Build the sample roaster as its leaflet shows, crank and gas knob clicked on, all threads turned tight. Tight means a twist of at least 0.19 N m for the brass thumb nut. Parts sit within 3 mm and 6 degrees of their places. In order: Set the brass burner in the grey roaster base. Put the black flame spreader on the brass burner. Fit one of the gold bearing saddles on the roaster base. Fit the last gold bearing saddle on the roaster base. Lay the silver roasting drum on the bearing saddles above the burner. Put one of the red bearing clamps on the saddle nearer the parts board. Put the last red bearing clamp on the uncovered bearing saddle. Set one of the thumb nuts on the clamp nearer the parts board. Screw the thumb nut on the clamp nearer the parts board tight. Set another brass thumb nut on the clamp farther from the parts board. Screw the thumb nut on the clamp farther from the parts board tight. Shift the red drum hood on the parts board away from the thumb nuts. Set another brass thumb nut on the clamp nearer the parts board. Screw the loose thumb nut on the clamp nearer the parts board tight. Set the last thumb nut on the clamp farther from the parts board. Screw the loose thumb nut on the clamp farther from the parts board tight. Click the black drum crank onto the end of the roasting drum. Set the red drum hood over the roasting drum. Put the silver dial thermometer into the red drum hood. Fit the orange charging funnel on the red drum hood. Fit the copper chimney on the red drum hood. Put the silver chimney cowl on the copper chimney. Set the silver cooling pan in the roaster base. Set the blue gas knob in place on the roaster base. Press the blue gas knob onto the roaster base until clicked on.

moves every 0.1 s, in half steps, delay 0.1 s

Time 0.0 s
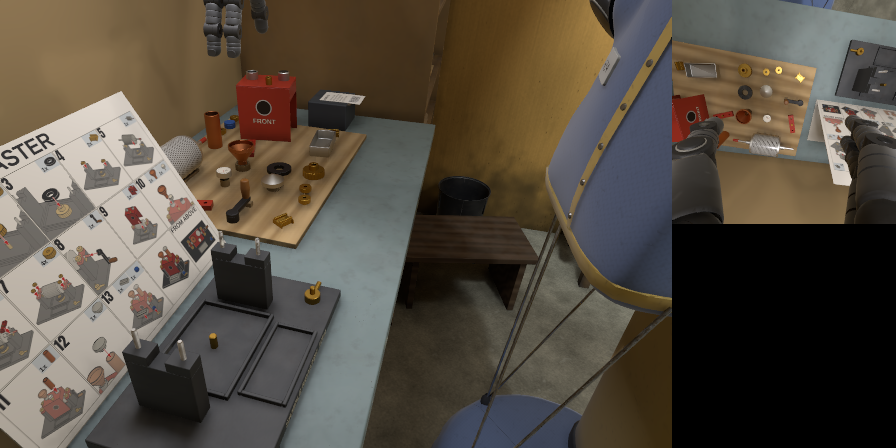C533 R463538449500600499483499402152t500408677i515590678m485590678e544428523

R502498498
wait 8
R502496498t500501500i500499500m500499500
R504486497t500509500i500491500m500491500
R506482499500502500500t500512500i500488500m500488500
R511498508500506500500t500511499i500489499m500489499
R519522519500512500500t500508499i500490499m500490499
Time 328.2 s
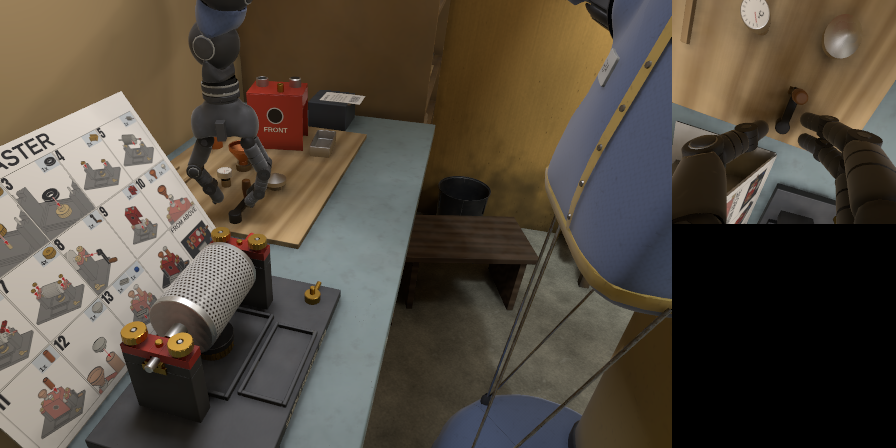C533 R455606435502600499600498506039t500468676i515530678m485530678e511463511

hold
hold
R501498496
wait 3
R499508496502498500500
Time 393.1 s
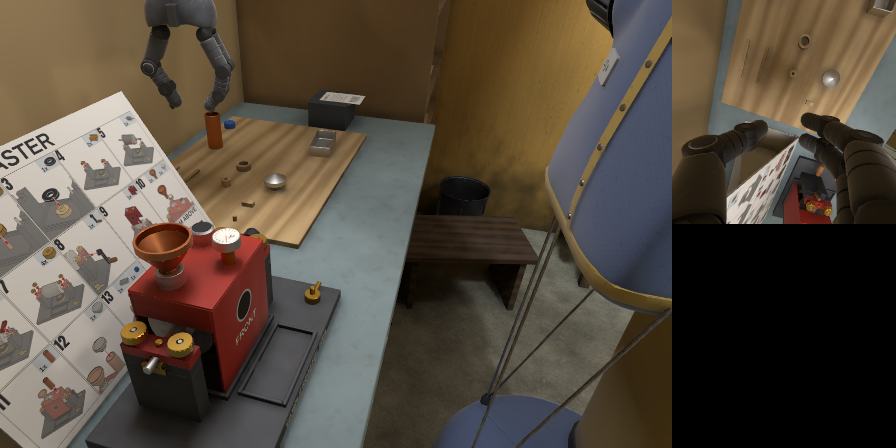C533 R439565451500600499600500499041t500467677i515531678m485532678e520452518

R484516597502516502500
R484514597500516502500
R484514597500516502500e516518540
R482514598502516500500
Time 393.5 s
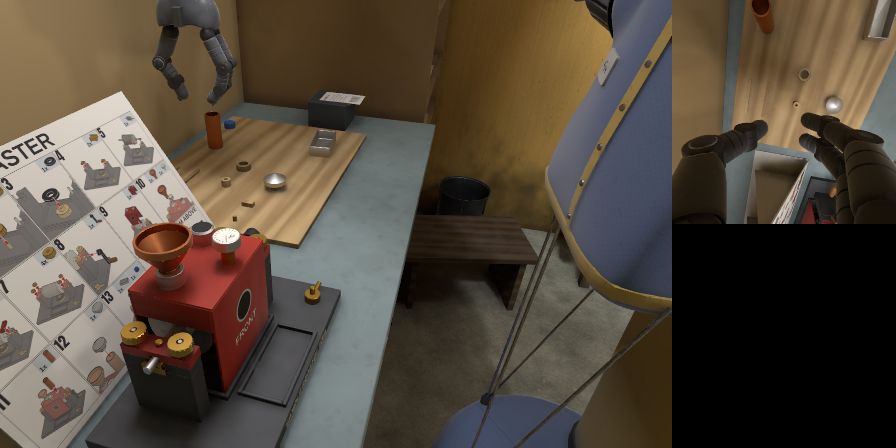C533 R435570473500600499599500487041t500467677i515531678m485532678e525457530

R484514595502516500500
R484516597502516502500
R484518599502516502500
R484522597500516500500e508526525
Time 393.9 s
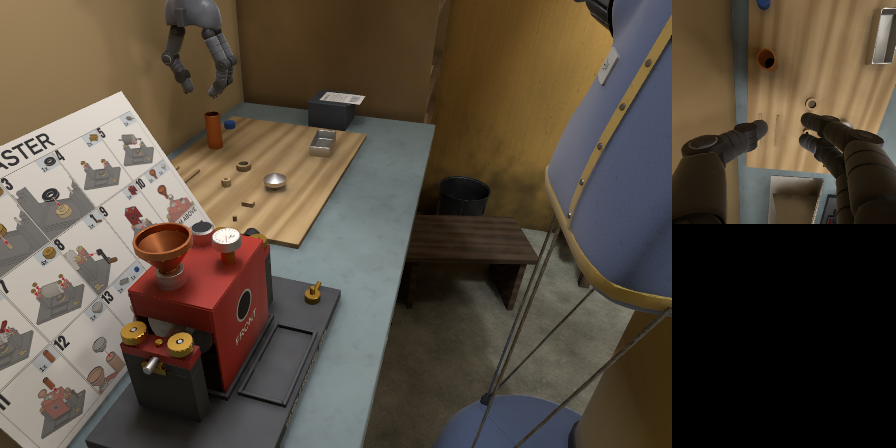C533 R430574498500600500596500474041t500467677i515531678m485532678e529462539

R483528593500516500500
R487532579502512502500
R491536560502510502500
R495540535
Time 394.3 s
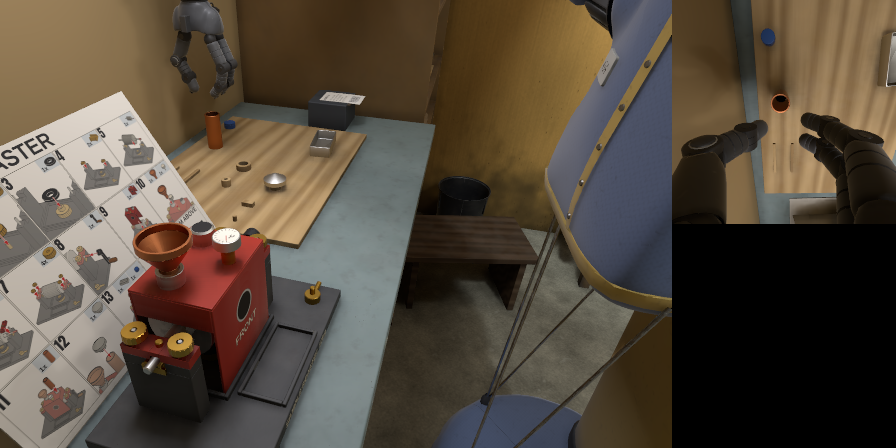C533 R427582515500600499593500464041t500467677i515531678m485532678e530468544

R498538516502504502500
R501530504
R502524500
R502512498
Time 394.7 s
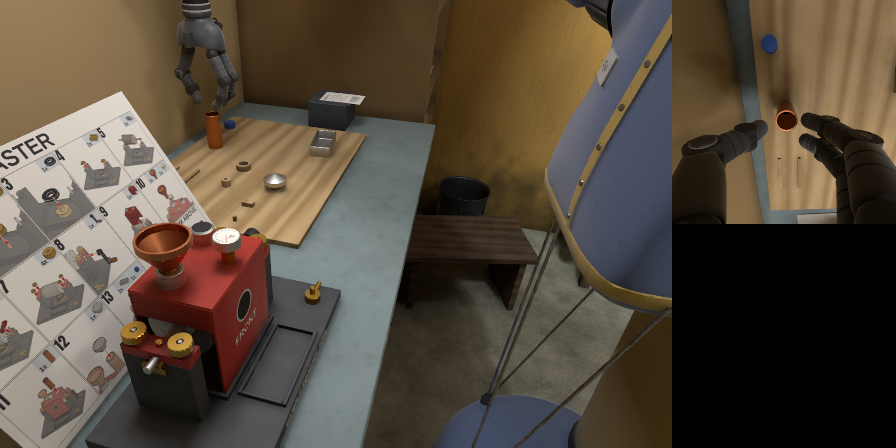C533 R426589518500600500593500463041t500467677i515531678m485532678e529472545

hold
hold
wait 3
R499496496
hold
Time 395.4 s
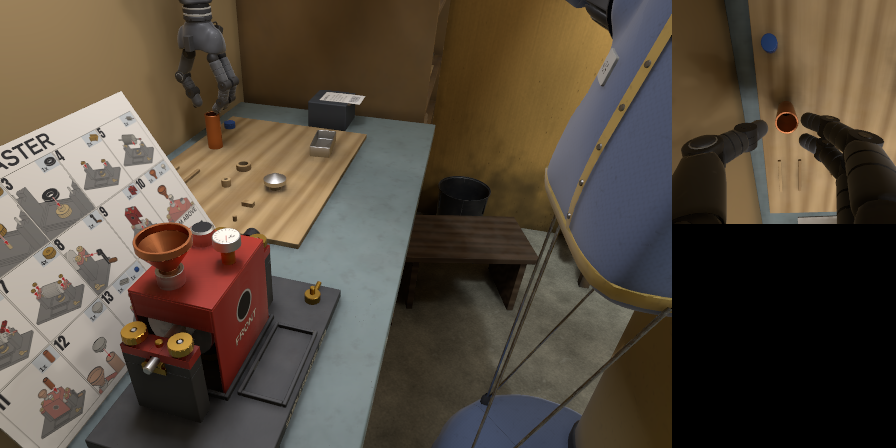C533 R426590518499600500593501463041t500467677i515531678m485532678e529473546

hold
hold
R506506499
R508518499
R506526499e492516499
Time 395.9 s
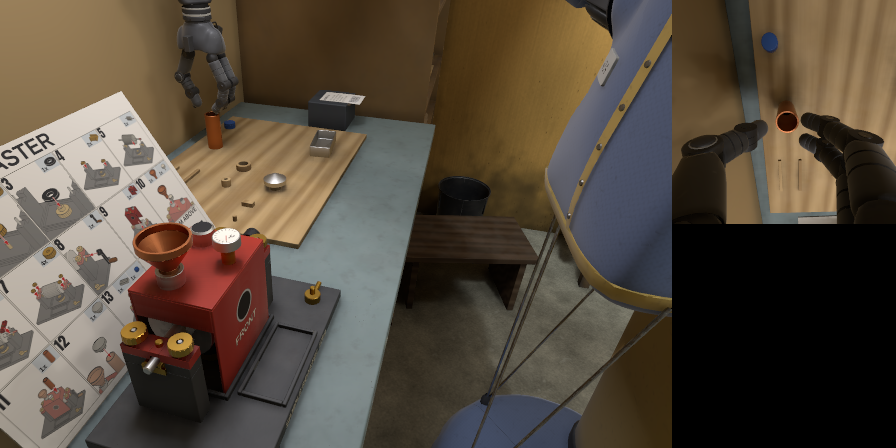C533 R427592518499600500593501463041t500467677i515531678m485532678e529474546

R504524497
R501518496
R502514498
R502508500
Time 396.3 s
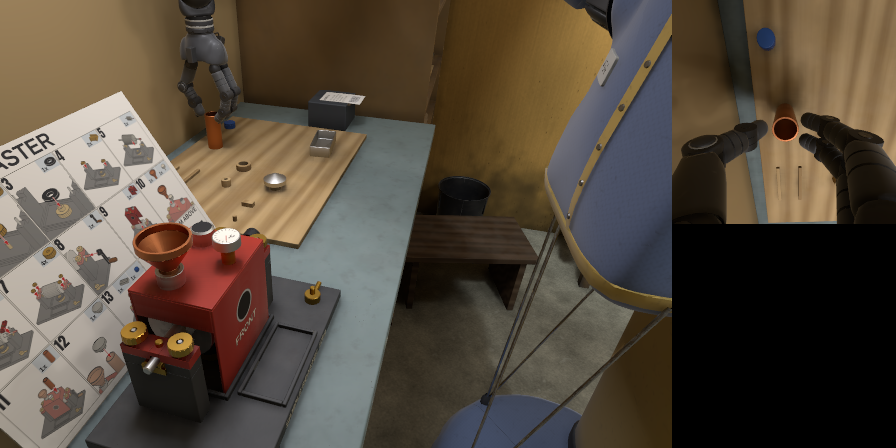C533 R427597518499600500593501463041t500467677i515531678m485532678e528476546

R502504498
R502502498
hold
hold
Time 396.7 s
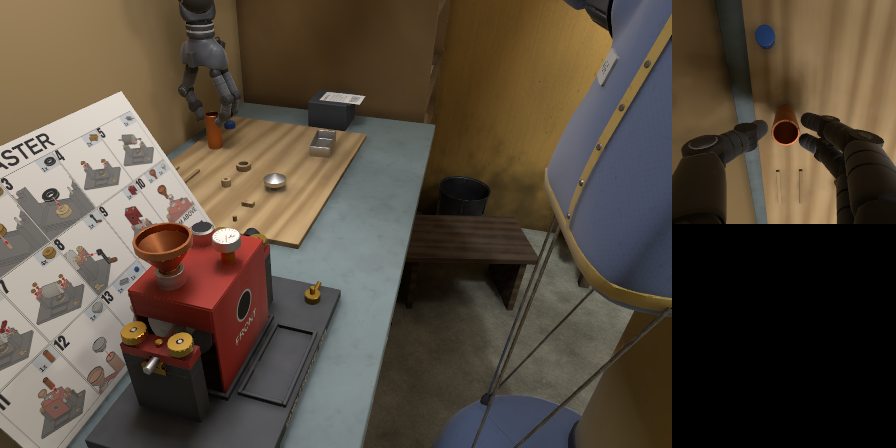C533 R427599518499600500593501463041t500467677i515531678m485532678e528477546

hold
Rt500505500i500496500m500495500
hold
Rt500506500i500495500m500495500
Rt500505500i500496500m500495500
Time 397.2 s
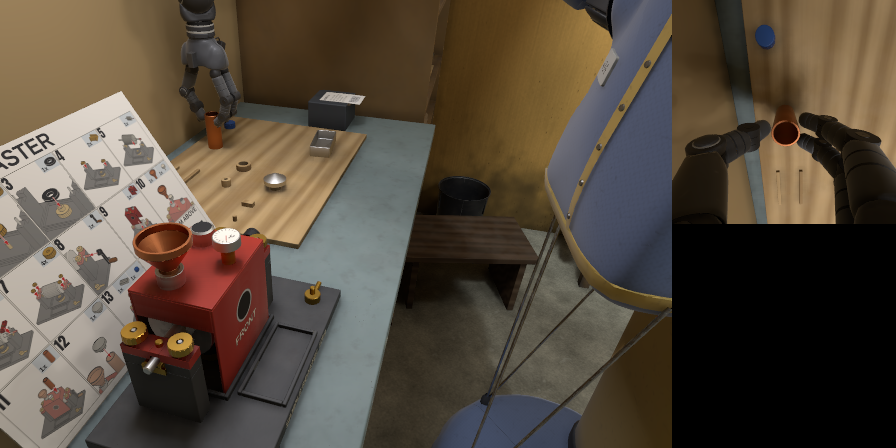C533 R427599518499600500593501463033t500472677i515528678m485528678e528477546

Rt500505500i500496500m500495500
Rt500501500i500496500m500495500
Rt500504499i500498500m500498499
Rt500509496i500495498m500494497
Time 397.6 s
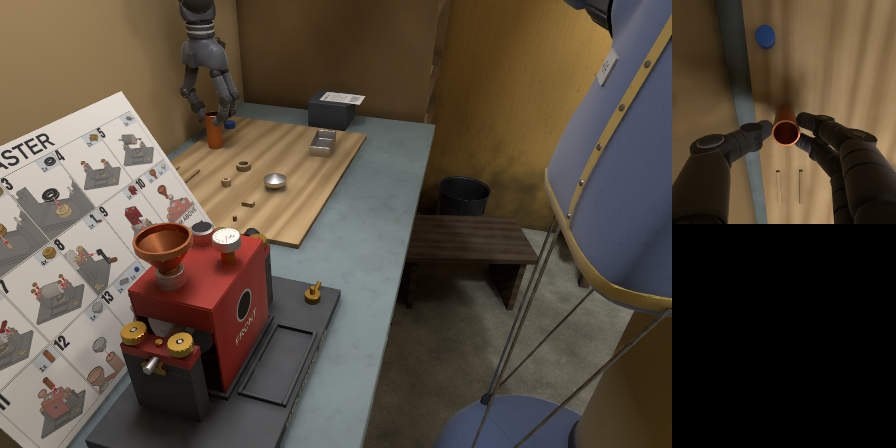C533 R427599518499600500593501463028t500474677i515525678m485524679e528477546

Rt500515495i500491497m500491497
Rt500514495m500490497
R502494498i500490497
R502492498m500489497
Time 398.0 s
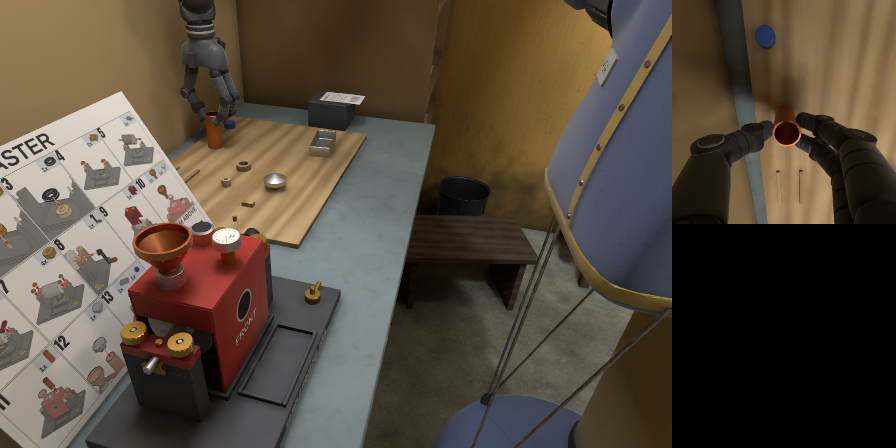C533 R427599518499600500593501463025t500477676i515525678m485524678e528477546

R503486495
R503478495
R504472485500498500500
R507468469500494500500
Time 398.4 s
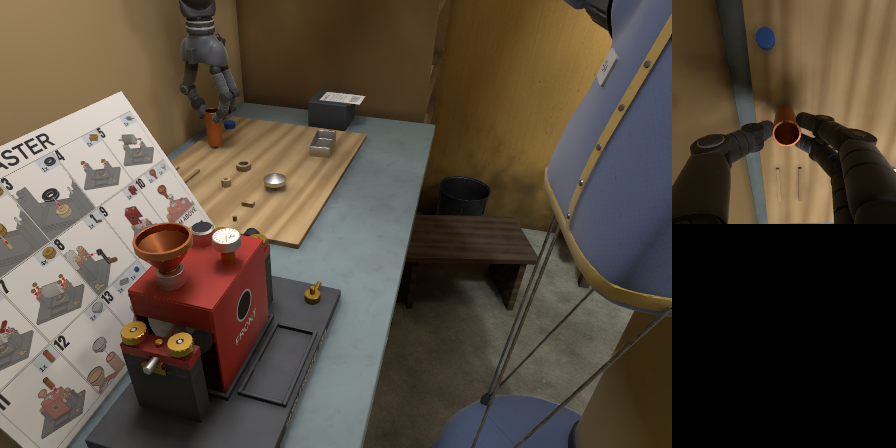C533 R427596518499600500593501463025t500476676i515525678m485524678e529476546

R511466452500492500500
R515468437500490500500
R519468424500486498500e491480479
R521466410500484498500e488476471
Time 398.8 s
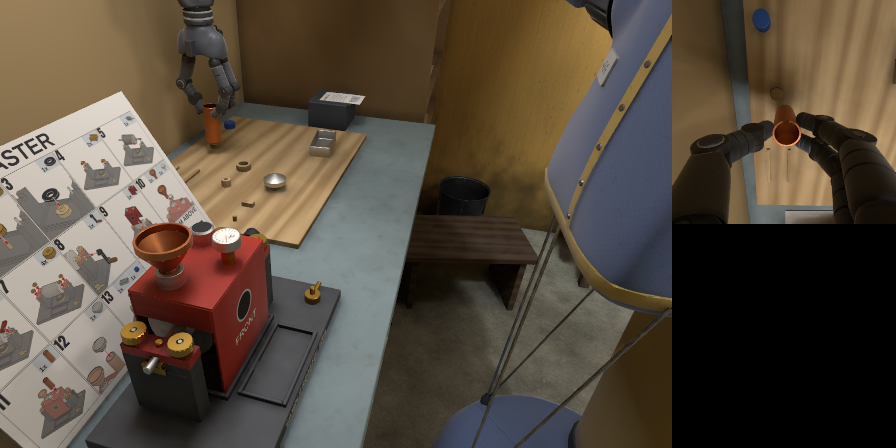C533 R429590507499600500595501469025t500476676i515525678m485524678e529472545

R522466402500482500500e485476470
R524468399500482500500e485480470
R524468401500484498500e485480468
R524470401500484498500e483482464
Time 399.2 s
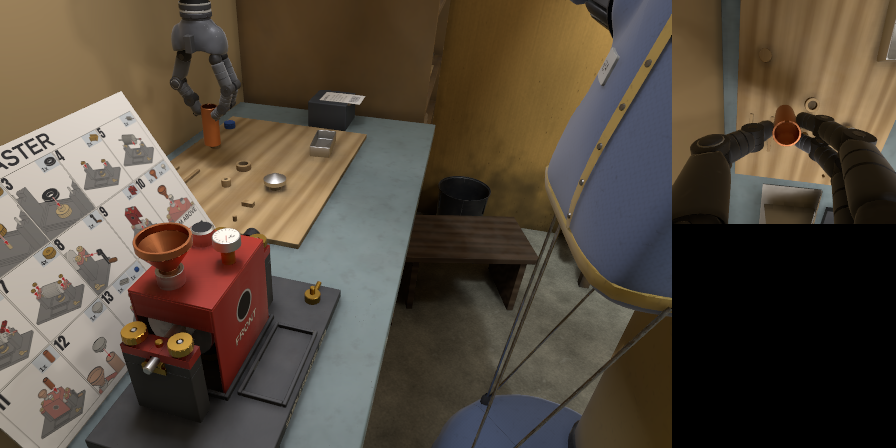C533 R434583486499600501598501482025t500476676i515525678m485524678e527465538

R524470401498482498500e480482462
R524468399498482500500
R522468400500482500500
R524470401500482500500
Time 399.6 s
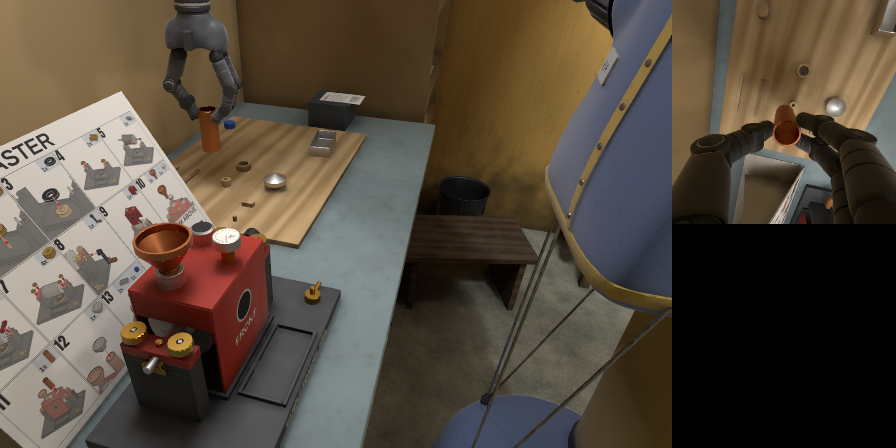C533 R439577465499600500600501495025t500477676i515525678m485524678e523460530

R524468399500482498500
R524468401498484498500e480480448
R524470399498484500500e482478446
R524470401500482500500
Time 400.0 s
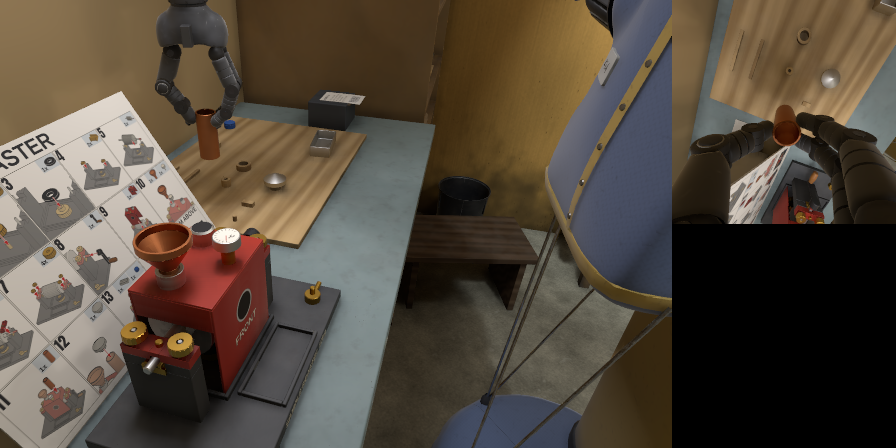C533 R444570441499600500600501510025t500477676i515525678m485524678e518454516

R524468401500482500500
R522468400498482500500
R524470399498482498500
R524470401500484498500e484482434
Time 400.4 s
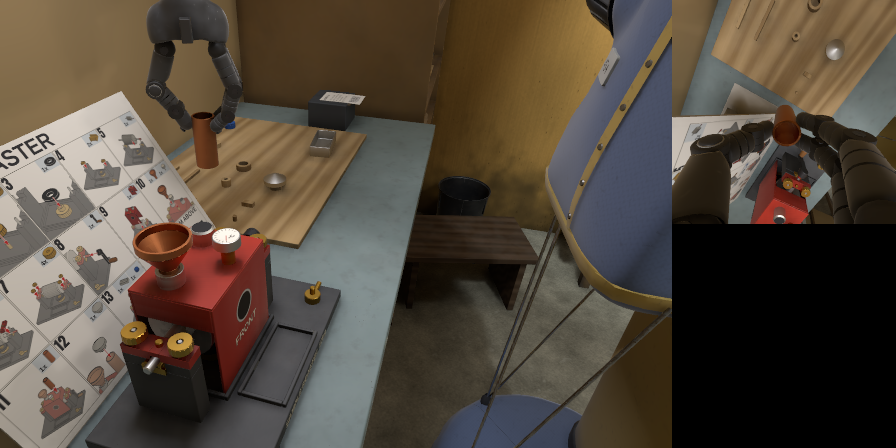C533 R449565422499600500598501522025t500477676i515525678m485524678e516450507

R522470400500484500500e488478429
R524470399500482500500
R524468401500482500500
R524470401498482500500
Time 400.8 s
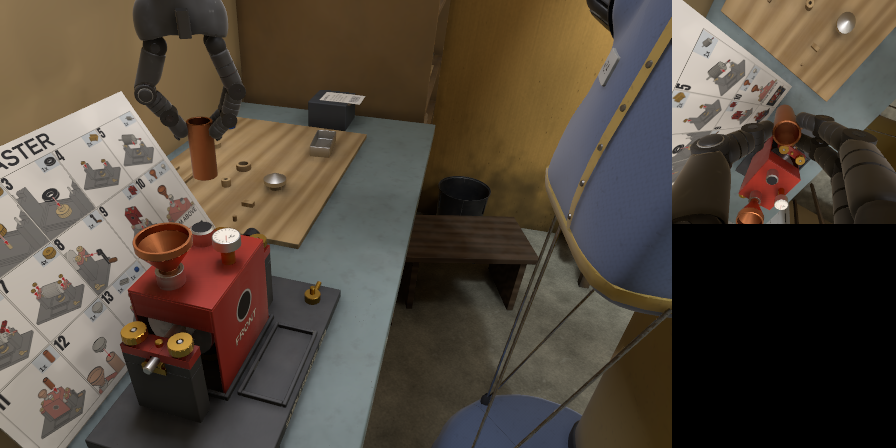C533 R453559400500600500594500534025t500477676i515525678m485524678e513445491

R524472399498482500500
R522472400500482500500e495484422
R522476406500484500500e497486424
R520480414500486500500e496492434
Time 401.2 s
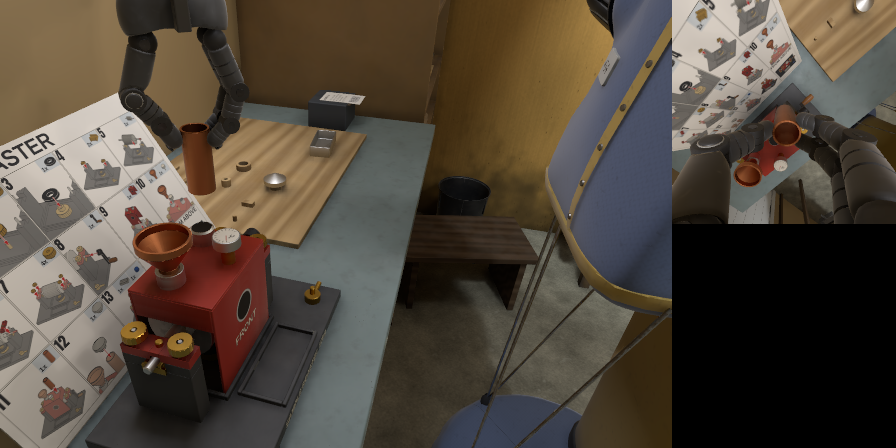C533 R458553379500600500588500547025t500477676i515525678m485524678e511442475

R516490431500488500500e496500446
R512498448498492500500e494504460
R509508464498494500500
R506516483i500489496
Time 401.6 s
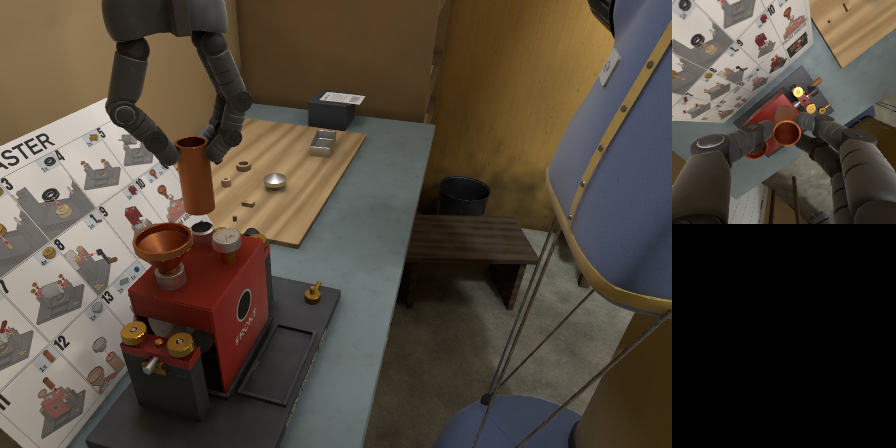C533 R461552366500600500585500553025t500477676i515525678m485524678e511440462

R505516493
hold
hold
hold
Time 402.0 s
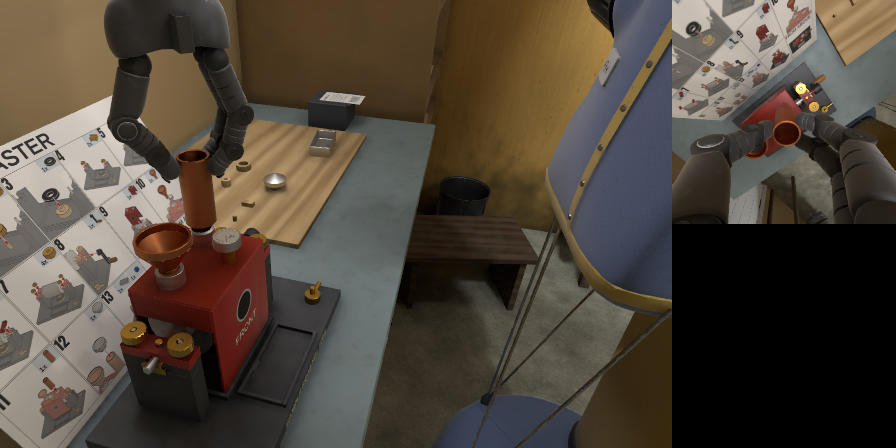C533 R462555364500600500584501554025t500476676i515524678m485524678e510442461

R502498498
hold
R500500500
hold
hold
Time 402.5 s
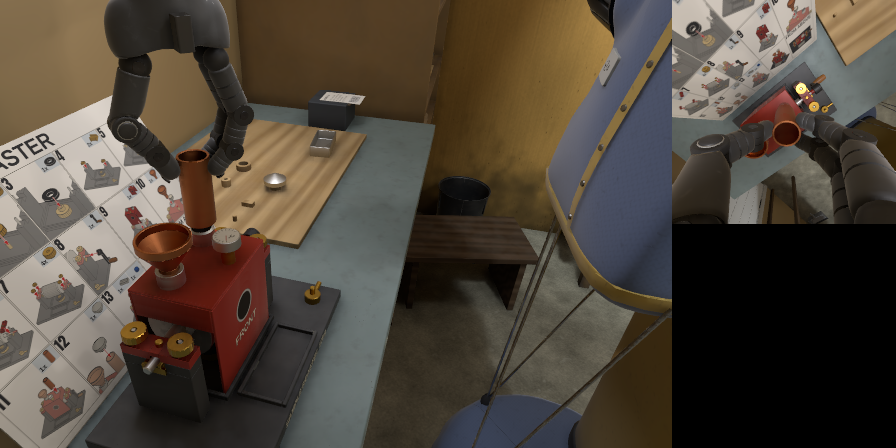C533 R461555364500600499584501554025t500476676i515524678m485524678e510442461

hold
R502500498
R501504496502500498500
R501504496
R499504496500500498500
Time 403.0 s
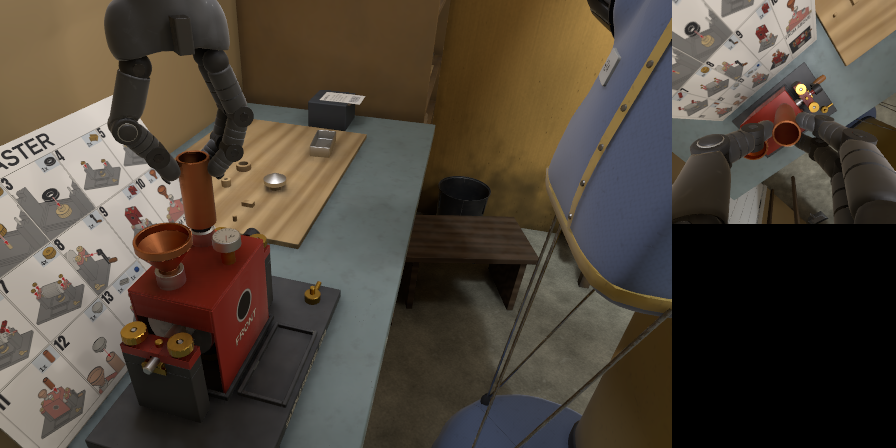C533 R461556364501600500584500554025t500476676i515524678m485524678e509443460

R500504498
R502506500
R504508499
R504508497
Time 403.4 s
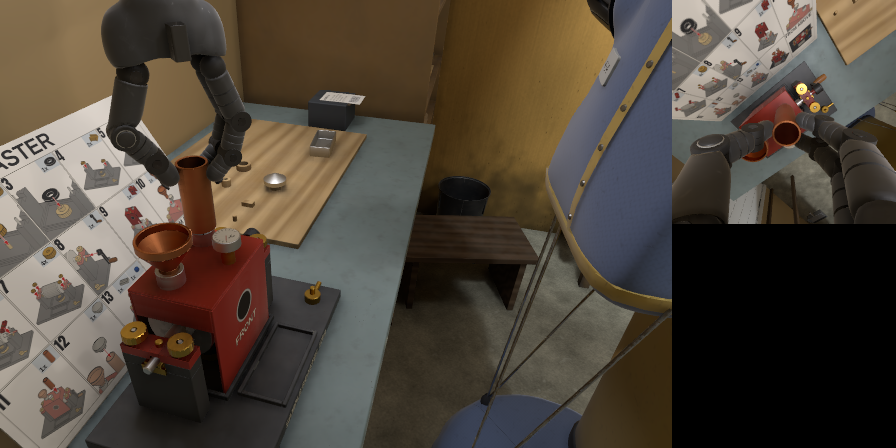C533 R461557364501600500584499554025t500476676i515524678m485524678e508444461

R502508498
R502508498
R502506498
R502506498
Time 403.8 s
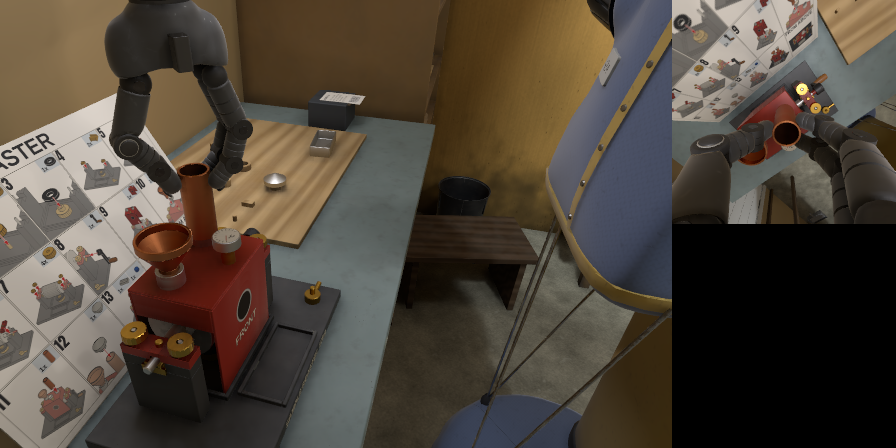C533 R461560364501600500584499554025t500476676i515524677m485524678e508445461

R502508498
R502508500
R502506500
R502506498
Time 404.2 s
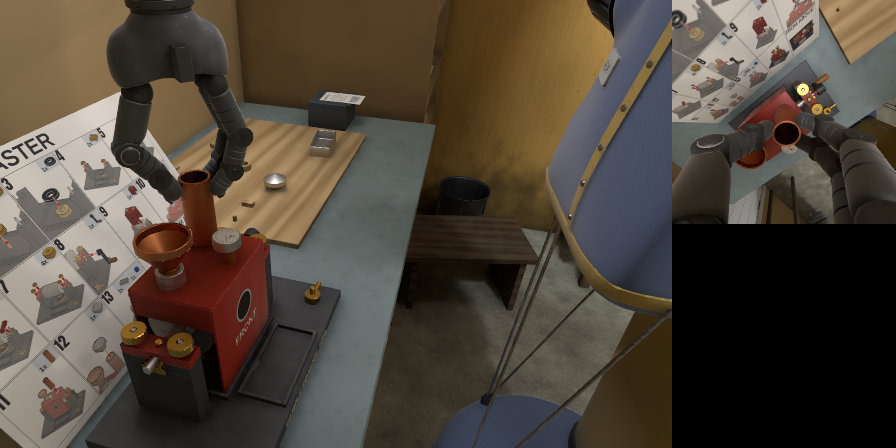C533 R461562364501600500584499554025t500476676i515524677m485524678e507446461

R502506498
hold
R502498498
hold
hold
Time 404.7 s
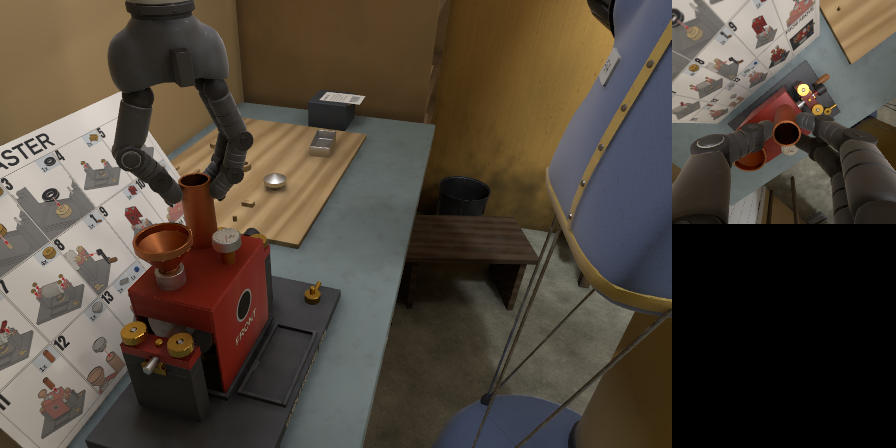C533 R461562364501600499584499554026t500475676i515525677m485524678e507447460

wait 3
Rt500506498i500495498m500495498
Rt500500499i500499500m500499500
Rt500499500i500501500m500501500
Rt500498500i500503500m500503500
Rt500497500i500504500m500504500
Rt500491500i500508500m500508500
Rt500487500i500511500m500511500
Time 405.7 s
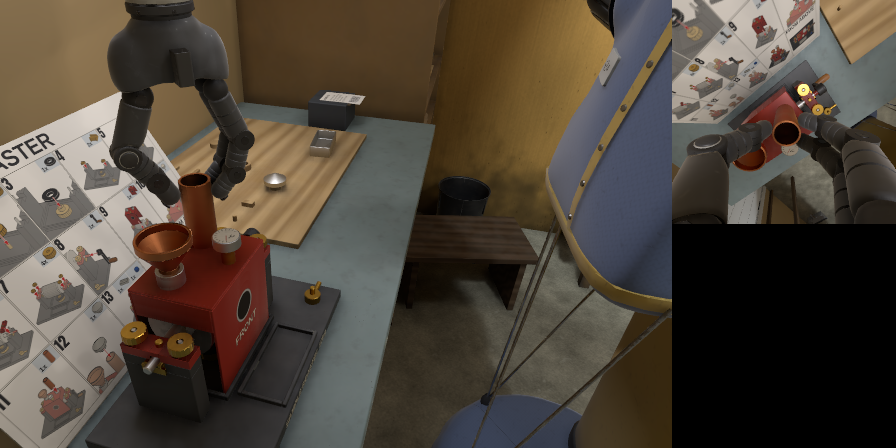C533 R461563364501600500584499554033t500472676i515528678m485528678e507447460

Ri500508500
hold
hold
R502492500m500501500
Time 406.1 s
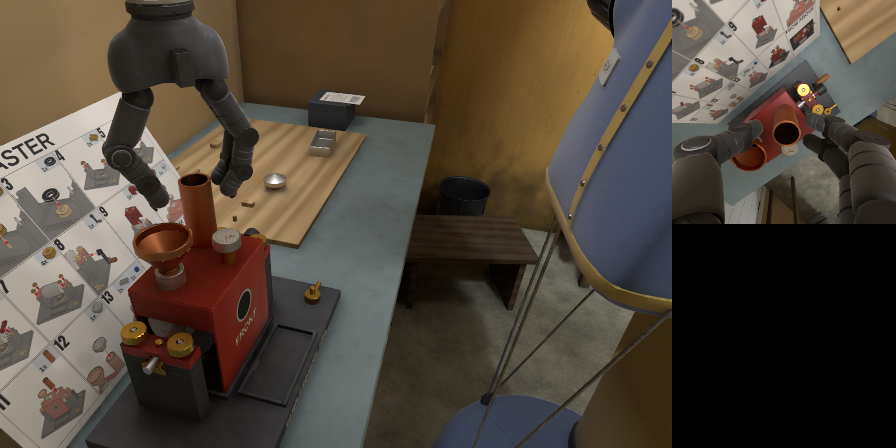C533 R461563364501600500584499554054t500461676i515537678m485537678e507447460

R502480500
R504466497
R504452497
R503450508
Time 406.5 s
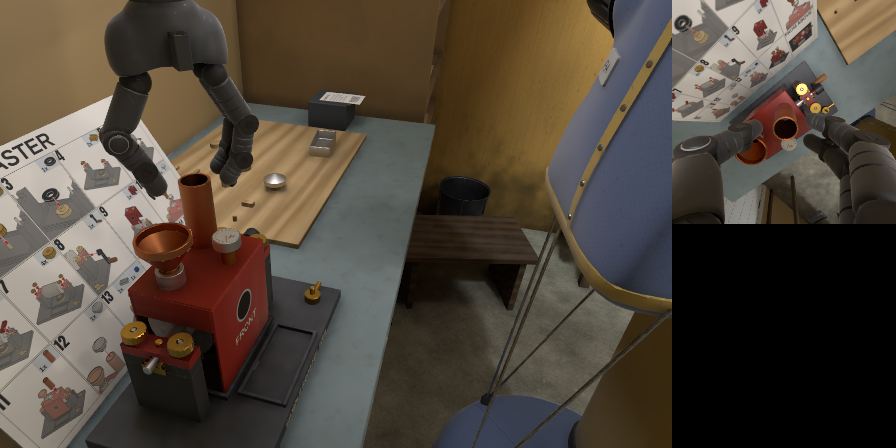C533 R461558364501600500584499554055t500460676i515537678m485538678e508445461

R504458526502502500500
R506484552502506500500
R509516577500508500500
R510540596500508500500e499520591
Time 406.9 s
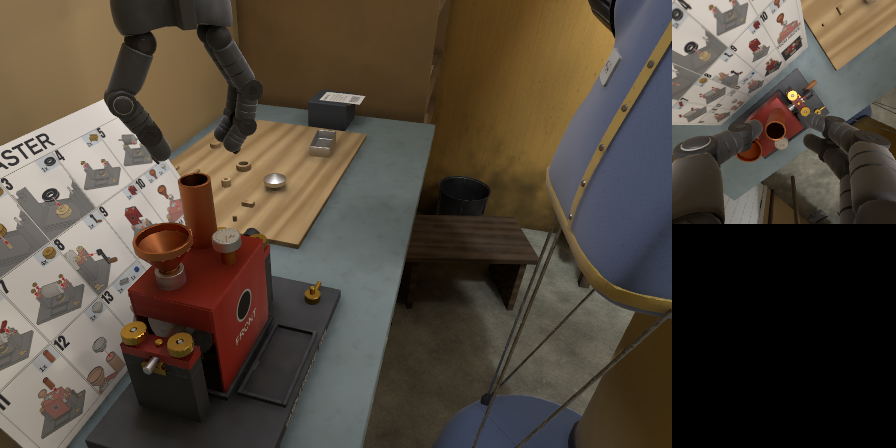C533 R462553375501600500586499551055t500460676i515537678m485538678e511441471

R511546600500508500500e501522591
R510546596500508500500e501526587
R510548594500510500500e502530585
R512550593502510500500
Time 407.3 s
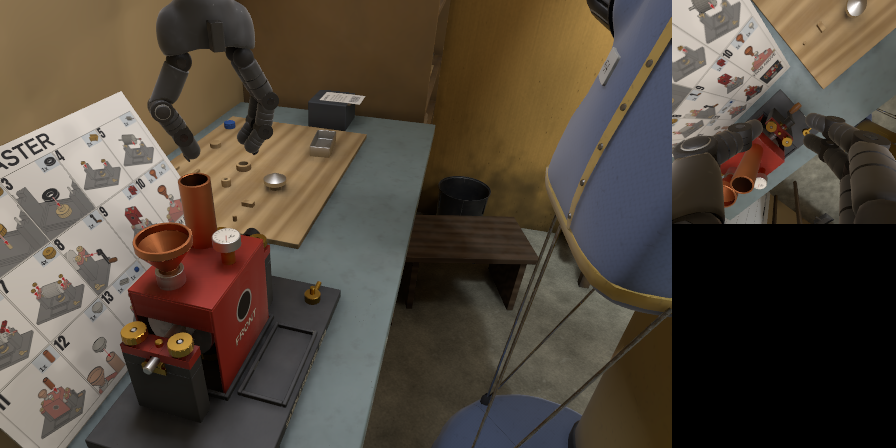C533 R464562394501600499589500546055t500460676i515537678m485538678e512445486

R512548595502508500500
R510548594500508500500
R510548594500510500500e516532579
R510548596502510500500e519528574
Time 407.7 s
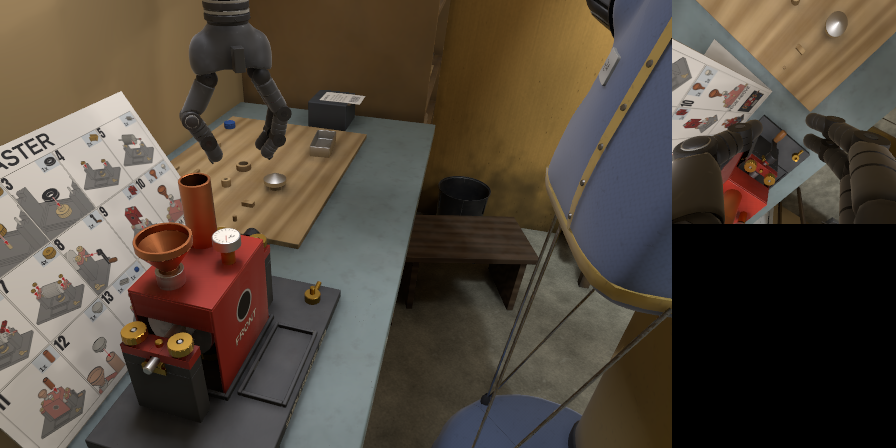C533 R465574415500600499592500540055t500460676i515537678m485538678e514452505

R512546593502508502500e521530574
R512548593502508502500e523534575
R512548593502510500500e525534573
R510548594500510500500e527536573
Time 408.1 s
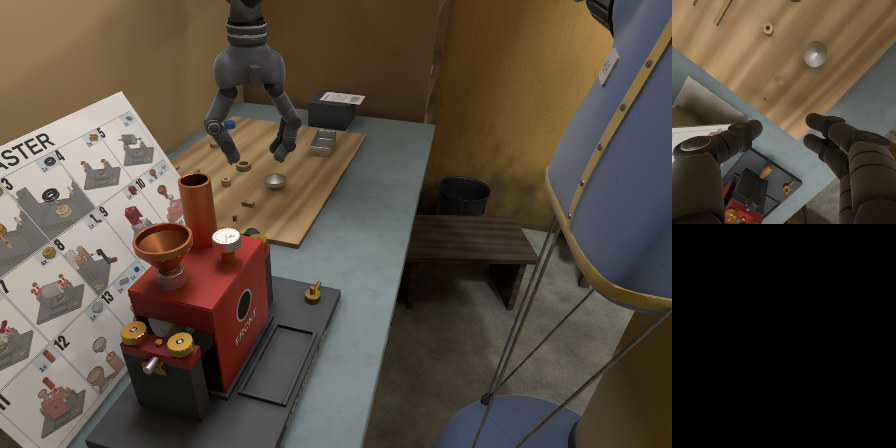C533 R467585437500600500594500533055t500460676i515537678m485538678e519458522

R510550594500508500500e529538571
R511550585502508500500
R509546572502508502500
R506538556
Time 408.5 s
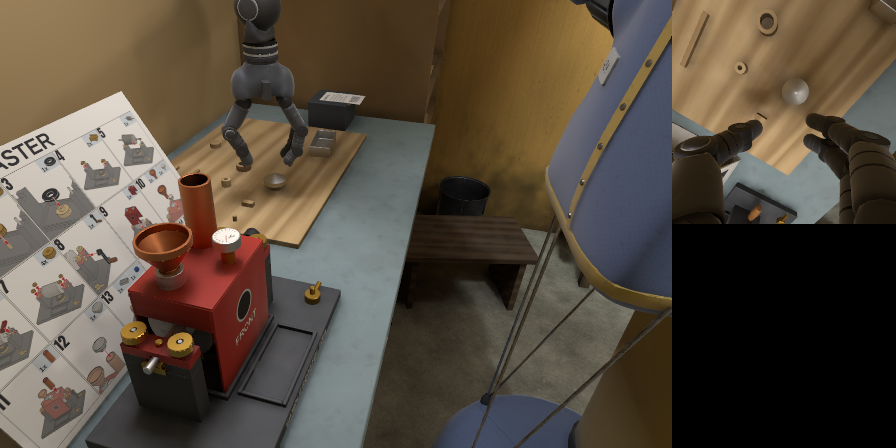C533 R469597458500600500596500526055t500460676i515537678m485538678e527467539

R506532542500504500500
R504530526
R501528510
R502518500e494510499
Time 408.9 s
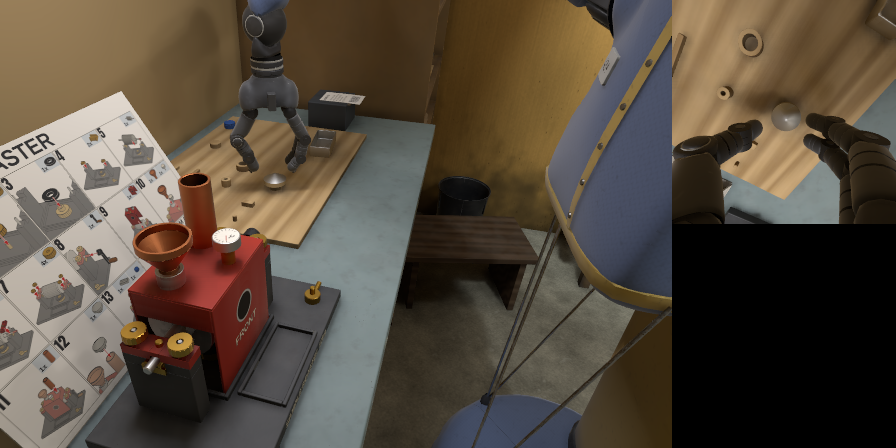C533 R470604465500600499597500525055t500460676i515537678m485538678e528471544

R502506498
hold
hold
hold
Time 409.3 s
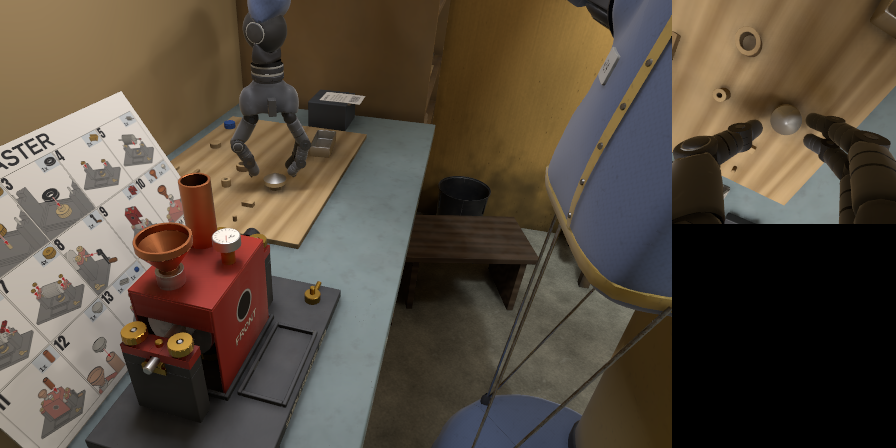C533 R470606465500600500597500525055t500460676i515537678m485538678e528472544

hold
R502496498
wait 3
R500506502
R501516504
R502520502
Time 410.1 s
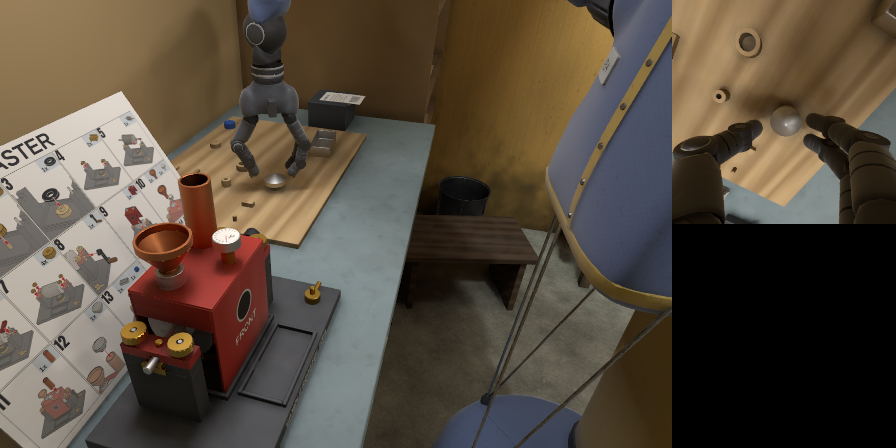C533 R470608466500600500597500525055t500460676i515537678m485538678e528473544

R502518500
R502514498
R500512498
R500508498
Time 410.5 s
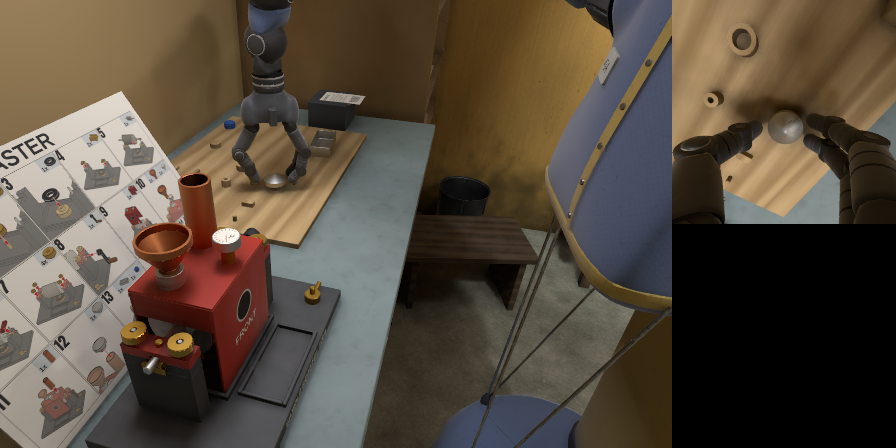C533 R470611466500600500597500525055t500460676i515537678m485538678e527475544

R502506498
hold
hold
hold
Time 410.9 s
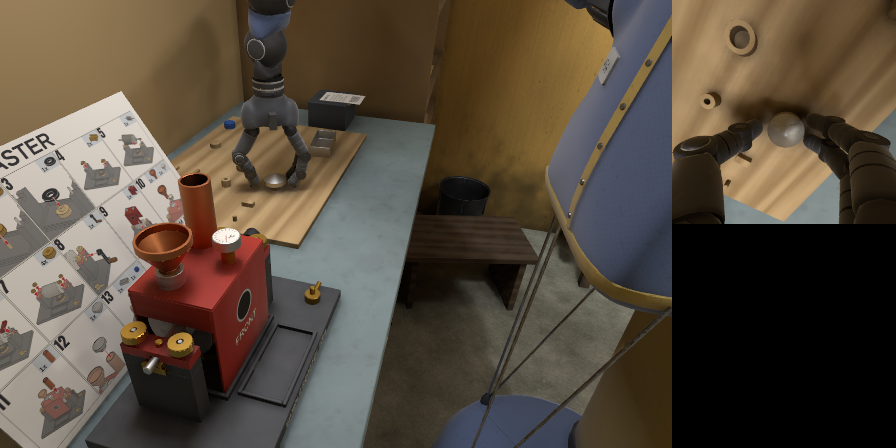C533 R470613466500600500597500525055t500460676i515537678m485538678e526477544

Rt500505500i500496500m500495500
hold
Ri500496500m500495500
Rt500505500i500496500m500495500
Ri500496500m500495500
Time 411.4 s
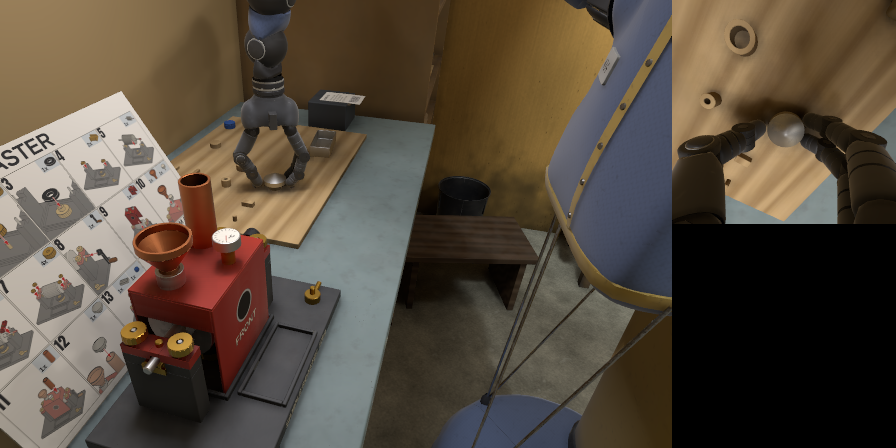C533 R470613466500600500597500525045t500465676i515533678m485533678e526477544

Rt500504500i500496500m500495500
Rt500499500i500500501m500500499
Rt500504499i500498500m500497499
Rt500509497i500495498m500493498
Rt500513497i500492498m500490498
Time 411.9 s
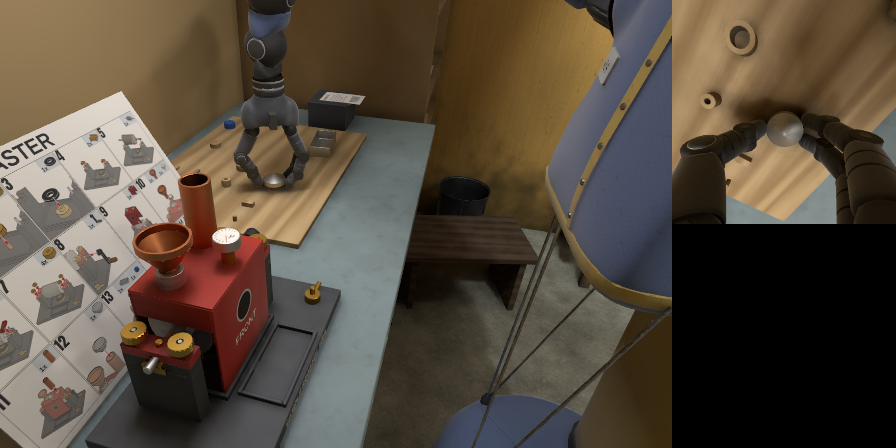C533 R470613466500600500597500525041t500467676i515531678m485531678e526477544

R502496498i500492498
R502494498i500492498
R502488498
R501478496
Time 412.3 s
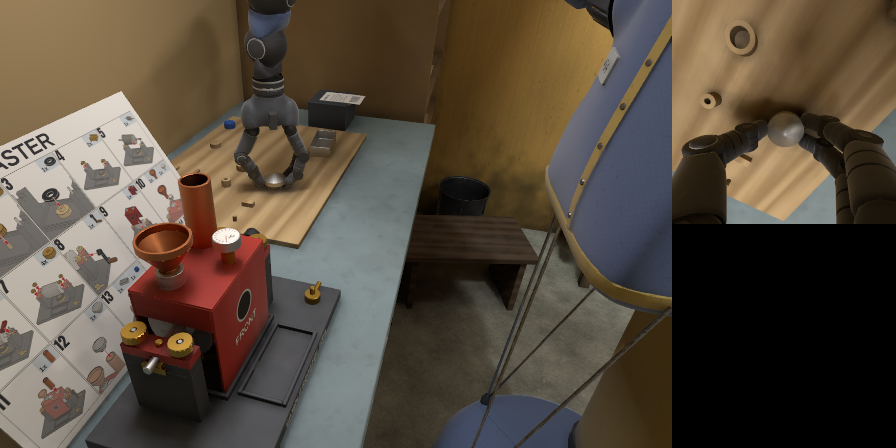C533 R470612466500600500597500525039t500469676i515531678m485530678e526476544

R500468488
R498462474502498500500
R498456458502496500500e487472470
R497448442500494500500e487468464
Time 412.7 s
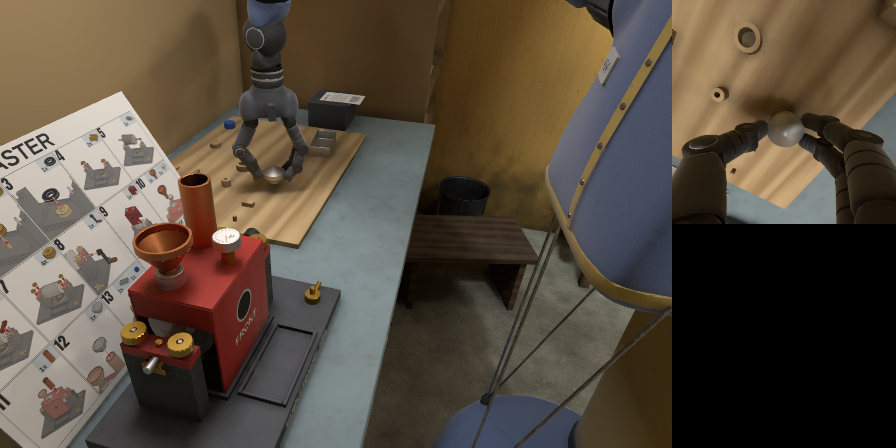C533 R469607464500600500597500525039t500469676i515531678m485530678e526473543

R496444430500494500500e481468456
R494440418500492500500e476466447
R493436410500492500500e473466439
R494438408500492500500e475466437
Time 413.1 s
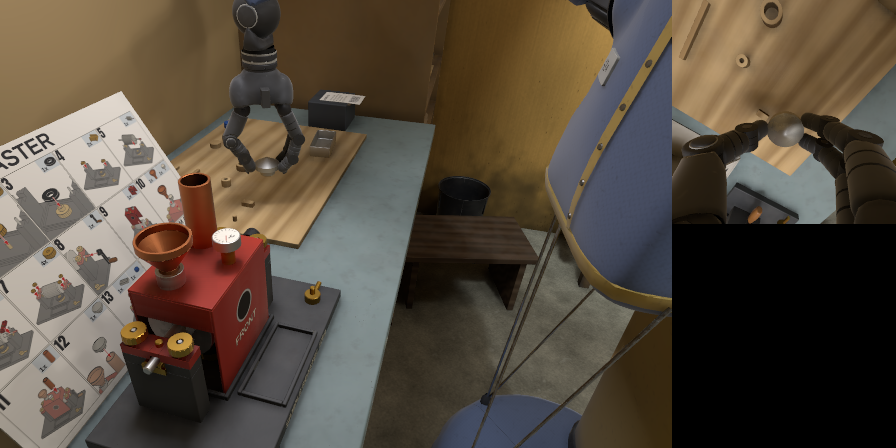C533 R468595449499600500595501530039t500469676i515531678m485530678e522465532

R494438408500492500500e476468435
R494438408500492500500e478470434
R494438408500492500500e482468432
R492436406500490500500e484468430
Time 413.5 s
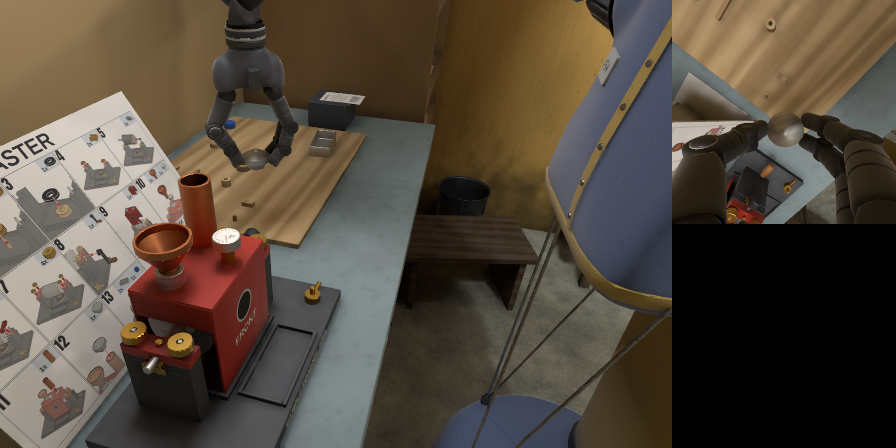C533 R467582429499600500593500536039t500469676i515531678m485530678e517457518

R494438406500490500500e484470430
R492438408500492500500e487468429
R492438408498492500500e489470429
R494440408498492500500e491474427
